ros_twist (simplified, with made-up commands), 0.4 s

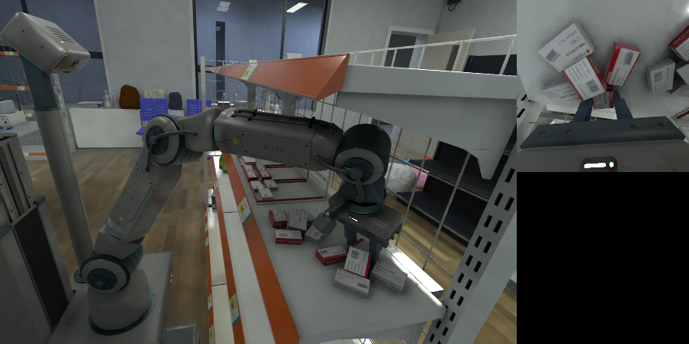R 591 -228 971, 34 16 -93, -42 91 0, 37. Base. Camera 290 -560 1280, 22 90 -38, 98 -21 5

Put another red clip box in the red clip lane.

twist: {linear: {x: -0.006, y: 0.043, z: 0.057}, angular: {x: -0.01, y: -0.01, z: 0.16}}
gripper: {position: 0.029}
cmd_vel: {linear: {x: 0.000, y: 0.000}, angular: {z: 0.000}}
